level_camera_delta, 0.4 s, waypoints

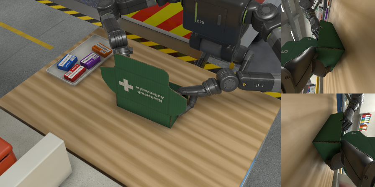R -62 930 938, -31 74 -59, 86 -4 -51, 3, tips 9 37 122, 19 54 124, 5 56 123, -13 57 122, -29 57 110. L 137 926 828, -46 73 -51, 86 21 -47, 6, tips 9 -36 122, 21 -54 122, 4 -60 124, -13 -60 121, -28 -63 109. Base. Camera 953, 0 71 71, 100 0 0

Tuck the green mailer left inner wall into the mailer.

R501507501500499500497t505534482i501481490m499493497r500498499l500498499 L499528499500501499494t508489497i500501500m500499500r500502499l501502499 B500500500
